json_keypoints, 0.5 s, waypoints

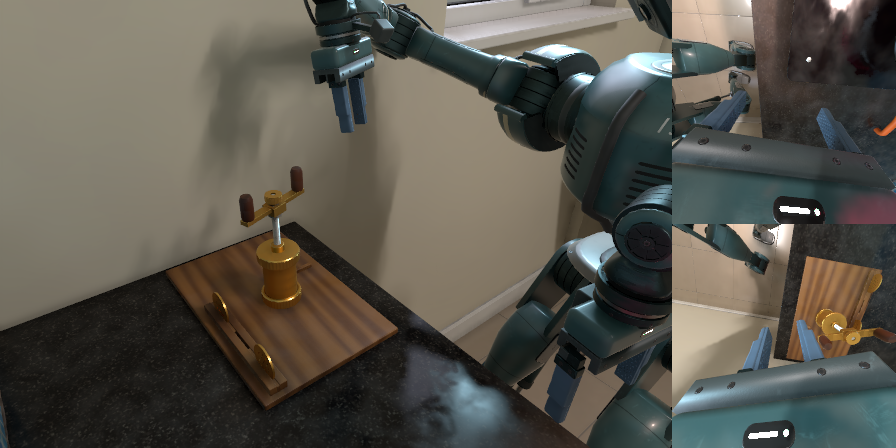R 404 -274 321, -11 16 -98, 82 58 0, 36. L 339 198 159, 0 0 -100, 100 4 0, 100. Base. Camera 733 402 586, -34 -78 -52, -91 40 -1
{"right": {"points": [417.9, -293.7, 438.8, 381.4, -290.5, 321.1, 427.3, -257.9, 321.2]}, "left": {"points": [338.6, 198.3, 278.9, 398.7, 200.1, 159.0, 278.9, 195.6, 158.9]}, "base": [0.0, 0.0, 0.000]}

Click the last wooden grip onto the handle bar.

{"done": true}
